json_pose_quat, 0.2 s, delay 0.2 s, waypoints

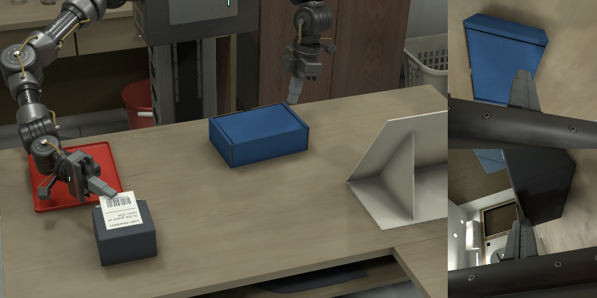R 760 -433 79, 85 52 -9, -11 1 -99, 0. L 608 74 144, 1 -21 -98, 100 4 0, 0. Base. Camera 2052 -632 1045, -79 28 -55, 34 94 0
{"right": {"position": [0.760, -0.433, 0.079], "rotation": [0.599, -0.631, 0.382, -0.312], "gripper": 0.000}, "left": {"position": [0.608, 0.074, 0.144], "rotation": [0.078, 0.688, 0.718, -0.072], "gripper": 0.000}, "base": [0.000, 0.000, 0.000]}

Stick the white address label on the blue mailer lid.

{"right": {"position": [0.760, -0.433, 0.083], "rotation": [0.598, -0.635, 0.383, -0.303], "gripper": 0.003}, "left": {"position": [0.609, 0.073, 0.143], "rotation": [0.084, 0.690, 0.715, -0.076]}}
